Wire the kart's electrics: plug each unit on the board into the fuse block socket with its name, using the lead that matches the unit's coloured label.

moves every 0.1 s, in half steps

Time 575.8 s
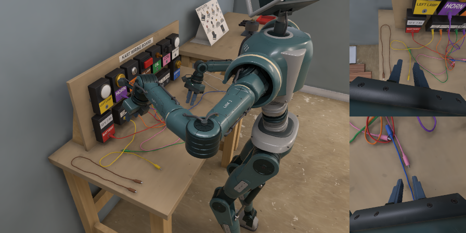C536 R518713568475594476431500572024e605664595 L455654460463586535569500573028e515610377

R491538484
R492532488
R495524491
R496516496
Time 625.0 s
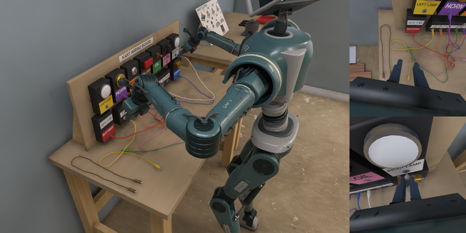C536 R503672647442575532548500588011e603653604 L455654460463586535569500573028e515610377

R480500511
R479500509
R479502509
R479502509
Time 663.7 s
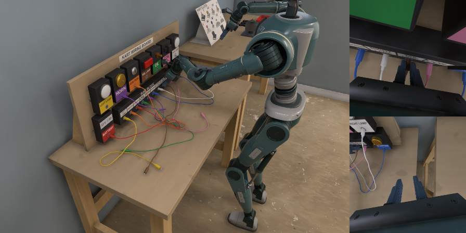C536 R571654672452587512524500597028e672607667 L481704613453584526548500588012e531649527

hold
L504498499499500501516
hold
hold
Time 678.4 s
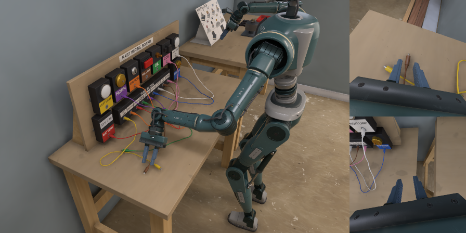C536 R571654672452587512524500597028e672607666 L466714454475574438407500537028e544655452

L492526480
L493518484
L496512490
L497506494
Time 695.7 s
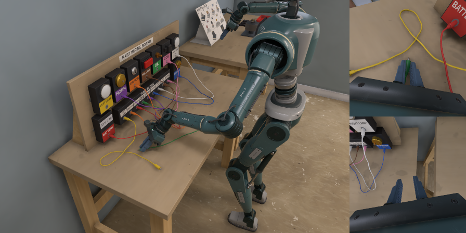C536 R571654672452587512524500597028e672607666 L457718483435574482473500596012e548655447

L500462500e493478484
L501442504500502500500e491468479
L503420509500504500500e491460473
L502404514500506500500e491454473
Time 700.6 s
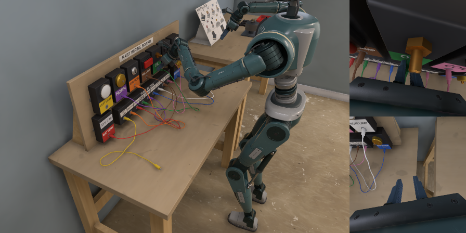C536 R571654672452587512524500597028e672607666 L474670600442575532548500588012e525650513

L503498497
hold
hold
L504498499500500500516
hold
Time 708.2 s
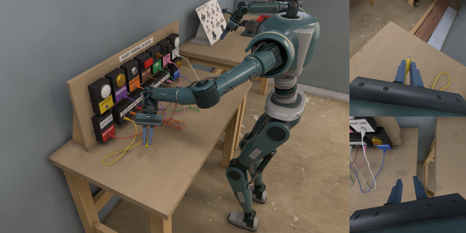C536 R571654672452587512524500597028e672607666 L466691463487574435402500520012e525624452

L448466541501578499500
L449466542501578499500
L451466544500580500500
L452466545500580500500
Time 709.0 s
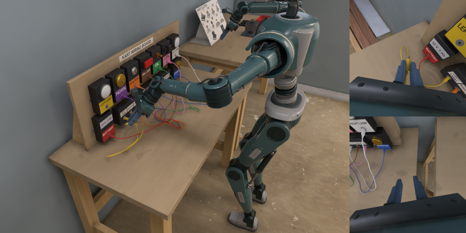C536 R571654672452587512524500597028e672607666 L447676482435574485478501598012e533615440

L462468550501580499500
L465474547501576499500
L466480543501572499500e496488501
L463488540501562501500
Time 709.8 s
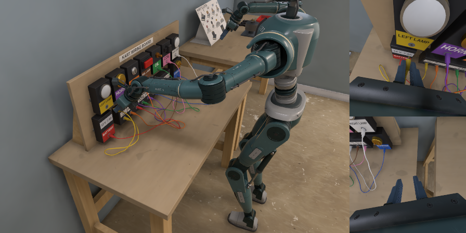C536 R571654672452587512524500597028e672607666 L431670498441574532547500588012e529614444

L480502511
hold
L499500501
hold
L500500500
hold
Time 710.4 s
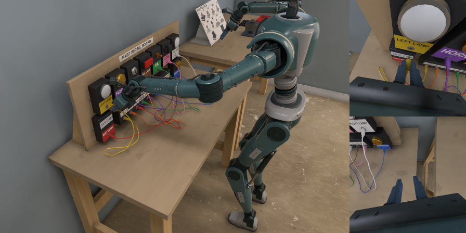C536 R571654672452587512524500597028e672607666 L429671499441574532547500588012e527615447

L496500501
L493500504
L487500507499502501500
L484498509
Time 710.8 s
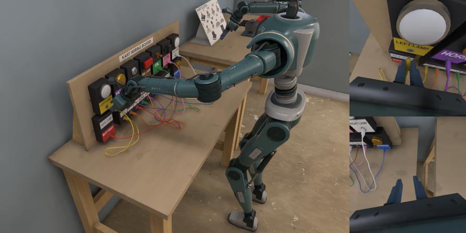C536 R571654672452587512524500597028e672607666 L427671500441574532548501588012e526615448

L483498511
L481498509
L481500509
L481500509
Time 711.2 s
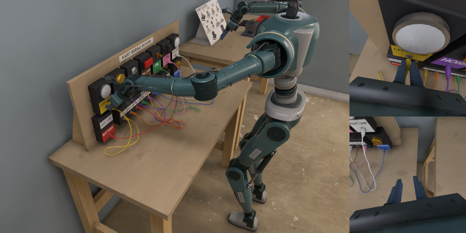C536 R571654672452587512524500597028e672607666 L424671502441574532548501588012e523616452

L483500511
L481500509
L480500511
L480500511
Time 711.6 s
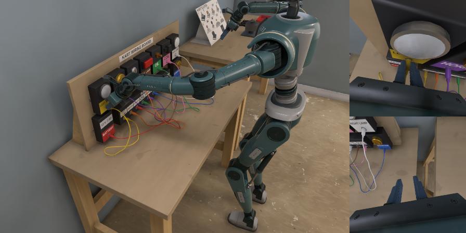C536 R572654672451587512524500597028e672607666 L422671503442575531548501588012e521617455

L481500509
hold
hold
hold
L493500504
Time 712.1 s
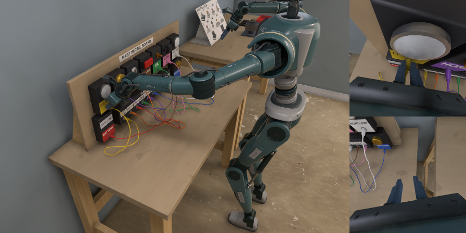C536 R572654672451587512524500597028e672607666 L422671503442575531548501588012e521617456

L501500499
L504500499
hold
hold
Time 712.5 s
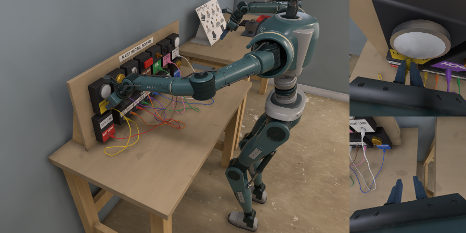C536 R571654672452587512524500597028e672607666 L422671503441574532548501588012e522617454

L503500500500500500516
hold
hold
hold
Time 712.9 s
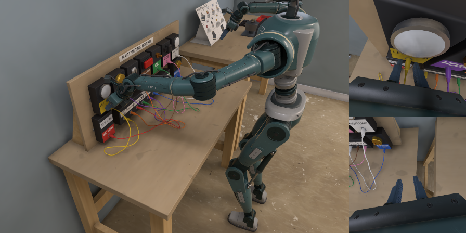C536 R571654672452587512524500597028e672607666 L423671503441574532548501588028e522617454

L500498500
L504494499
L510488496
L523478492
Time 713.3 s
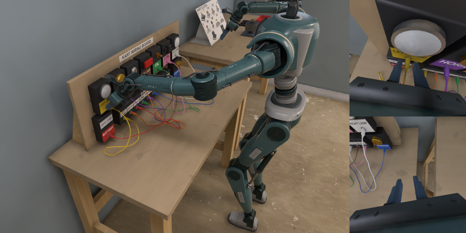C536 R571654672452587512524500597028e672607666 L424669503441574532548501588028e523616452

L538470491500502497500
L559464499499506496500
L576464505497508494500
L593466514496510490500
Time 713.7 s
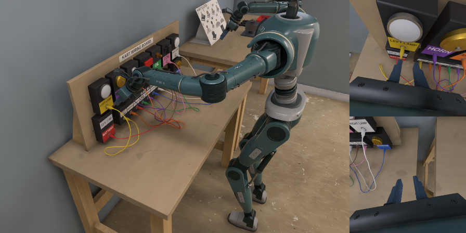C536 R571654672452587512524500597028e672607666 L437662502444576533551501586028e529613443

L604470520495514489500
L611474525495516489500
R500500500500500500540 L614480525493514490540
R500500500500500500540 L614484525493514490540
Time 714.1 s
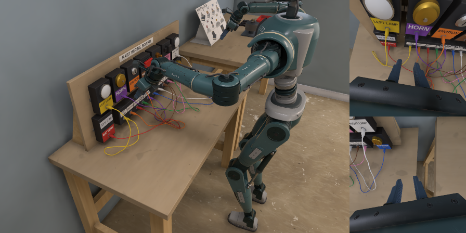C536 R571654672452587512524500597033e672607666 L460656506453581534559501580035e538610435

R500500500500500500540 L612488526493516487540
R500500500500500500540 L601490523493514487540
R500500500500500500540 L587492520495512491540
R500500500500500500540 L563494515496510493540
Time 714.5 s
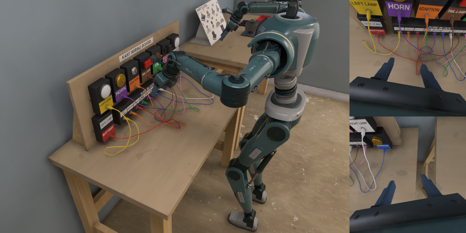C536 R571654672452587512524500597069e672607666 L480654510461586534567501575071e544608430

R500500500500500500540 L541498508497506494540
R500500500500500500537 L520500506499502499535
L507500502
hold
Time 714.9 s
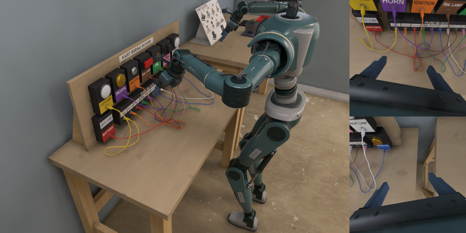C536 R571654672452587512524500597105e672607666 L484654511463586534568501574107e546608429

hold
hold
hold
hold
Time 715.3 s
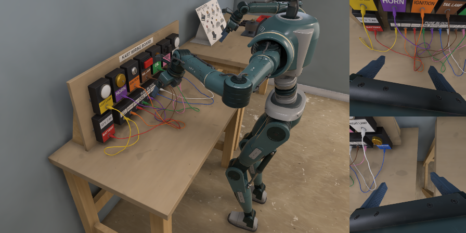C536 R571654672452587512524500597110e672607666 L484654511463586534568501574110e546608429

hold
hold
hold
hold
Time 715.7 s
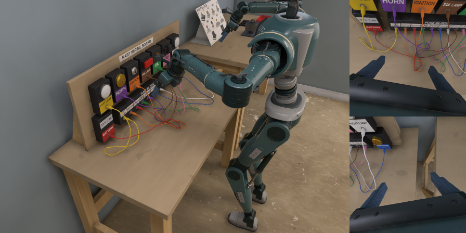C536 R571654672452587512524500597110e672607666 L484654511463586534568501574110e546608429

done
